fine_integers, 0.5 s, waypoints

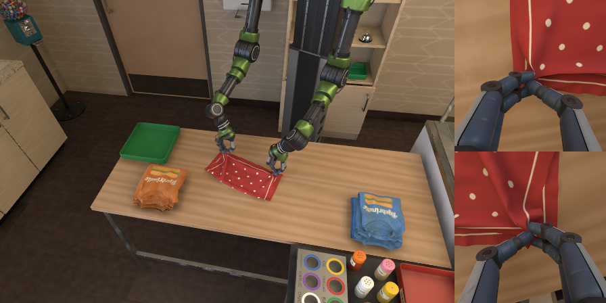R 529 -111 44, 14 2 -99, 13 -99 0, 0, tips 0 -3 141, 12 5 145, -12 6 145. L 494 165 43, 14 1 -99, 14 -99 0, 0, tips 0 0 139, 12 -2 144, -12 0 143. Base. Camera 1322 619 1190, -50 -46 -73, -63 78 -6
52923,-11129,4378,-31135,-2042,-2190,0,0,-342,14058,1152,462,14459,-1152,568,14463,49357,16463,4301,-31212,-2135,-2214,0,0,44,13941,1151,-245,14442,-1152,2,14260,0,0,0

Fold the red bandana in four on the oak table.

52266,-11206,2924,-31431,-2070,-735,0,0,1605,12873,1152,-1365,13429,-1151,-1419,13377,48678,16346,2867,-31228,-2119,-730,0,0,-1657,12835,1152,1610,13412,-1151,1437,13441,-5,17,1
